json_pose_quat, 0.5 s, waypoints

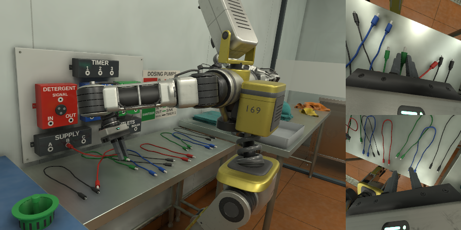R 298 -307 279, 13 34 -93, 42 -87 -26, 30. L 358 219 73, -49 -3 -87, -5 100 0, 14. Base. Camera -264 831 460, 54 -81 -24, -82 -57 8
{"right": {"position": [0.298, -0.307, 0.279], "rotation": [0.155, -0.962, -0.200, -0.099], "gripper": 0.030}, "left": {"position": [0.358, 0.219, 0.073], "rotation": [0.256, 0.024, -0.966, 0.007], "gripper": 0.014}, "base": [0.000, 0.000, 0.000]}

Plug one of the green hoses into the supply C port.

{"left": {"position": [0.398, 0.225, 0.125], "rotation": [0.204, -0.247, -0.946, -0.052], "gripper": 0.000}, "base": [0.000, 0.000, -0.001]}
